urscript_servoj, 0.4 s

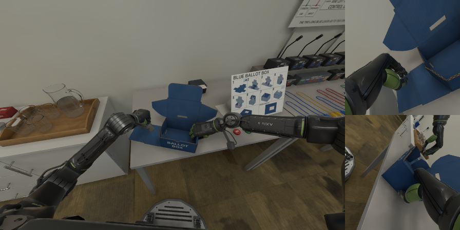R joints 88 46 -116 101 -62 27 115, 454 -106 27, 19 10 -98, -4 100 9, 3, tips 14 40 122, 19 59 125, 5 57 125, -12 56 121, -27 59 108. L joints 26 36 -32 123 20 -78 35, 490 162 90, 21 -3 -98, -96 18 -22, 5, tips 15 -31 124, 21 -51 126, 4 -51 125, -12 -51 121, -28 -53 110. Torso joints 363. Base. Head 3 46. Camera 103 4 572, 69 4 -72, 6 -100 0
servoj([1.5375, 0.8061, -2.0196, 1.7613, -1.0802, 0.4668, 2.0034]) # right
rq_move(247) # right
set_thumb([0.014, 0.040, 0.122]) # right
set_index([0.019, 0.059, 0.125]) # right
set_middle([0.005, 0.057, 0.125]) # right
set_ring([-0.012, 0.056, 0.121]) # right
set_little([-0.027, 0.059, 0.108]) # right
servoj([0.4529, 0.6321, -0.5634, 2.1514, 0.3562, -1.3631, 0.6156]) # left
rq_move(243) # left
set_thumb([0.015, -0.031, 0.124]) # left
set_index([0.021, -0.051, 0.126]) # left
set_middle([0.004, -0.051, 0.125]) # left
set_ring([-0.012, -0.051, 0.121]) # left
set_little([-0.028, -0.053, 0.110]) # left
set_torso([0.363])
set_base([0.000, 0.000, 0.0000])
set_head([0.0603, 0.8044])

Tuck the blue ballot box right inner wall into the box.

servoj([1.5405, 0.8052, -2.0238, 1.7628, -1.0859, 0.4643, 2.0072]) # right
rq_move(255) # right
set_thumb([0.014, 0.073, 0.103]) # right
set_index([0.020, 0.033, 0.112]) # right
set_middle([0.005, 0.048, 0.119]) # right
set_ring([-0.011, 0.053, 0.120]) # right
set_little([-0.027, 0.058, 0.108]) # right
servoj([0.4150, 0.5343, -0.6507, 2.1087, 0.2034, -1.3532, 0.6557]) # left
rq_move(255) # left
set_thumb([0.015, -0.040, 0.125]) # left
set_index([0.021, -0.050, 0.126]) # left
set_middle([0.004, -0.051, 0.126]) # left
set_ring([-0.012, -0.052, 0.121]) # left
set_base([0.000, 0.000, 0.0001])
